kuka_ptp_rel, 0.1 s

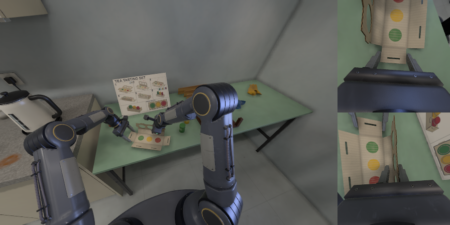R joints -26 38 -16 107 10 8 110, 549 -63 66, 49 28 -83, 84 -38 37, 25. L joints 1 59 5 64 4 69 67, 566 93 19, -21 -45 -87, -91 42 0, 72. Torso joints 432. Camera 53 -24 671, 70 -21 -69, -29 -96 0

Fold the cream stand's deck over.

R: PTP_REL {A1 -0.50, A2 -0.99, A3 -0.72, A4 -3.14, A5 0.39, A6 6.47, A7 0.64}
R: GRIP(64.9)
L: PTP_REL {A1 0.01, A2 -0.03, A3 0.02, A4 0.06, A5 -0.01, A6 -0.04, A7 0.00}
L: GRIP(60.8)
